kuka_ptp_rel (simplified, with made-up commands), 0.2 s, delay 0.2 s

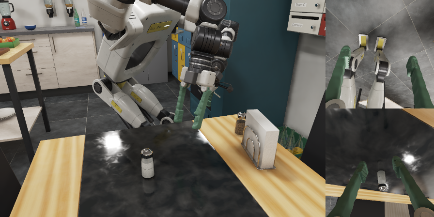R joints -19 142 35 85 -77 16 47, 614 -553 876, -7 -33 -94, 98 -20 0, 56. L joints 117 -7 -97 76 -84 9 173, 458 -53 693, -29 0 -96, 0 -100 1, 124. Torso joints 278. Camera 921 -1183 1222, -49 78 -40, 85 52 -3

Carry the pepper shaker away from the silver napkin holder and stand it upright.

R: PTP_REL {A1 -0.29, A2 -0.69, A3 2.18, A4 -1.68, A5 1.18, A6 3.39, A7 5.43}
L: PTP_REL {A1 0.02, A2 -0.12, A3 -0.03, A4 -0.15, A5 -0.02, A6 0.04, A7 -0.03}
